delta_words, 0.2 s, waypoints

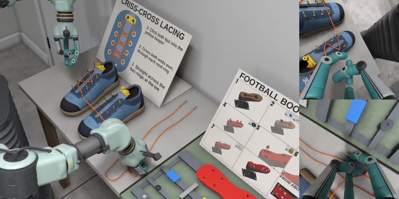R -16 984 713, 34 91 25, -73 42 -54, 14, tips 0 24 114, 9 5 146, -10 5 146. L -304 841 1062, -2 88 -48, -72 -34 -60, 21, tips 0 -28 101, 12 -7 146, -12 -7 146. Base. Camera 1000, 0 70 72, 100 0 0

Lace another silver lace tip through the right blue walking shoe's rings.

R down 3 tipaway 0 close 1t500500500i495500499m504500500 L right 0 open 1t500500501i501500500m500500500 B500500500
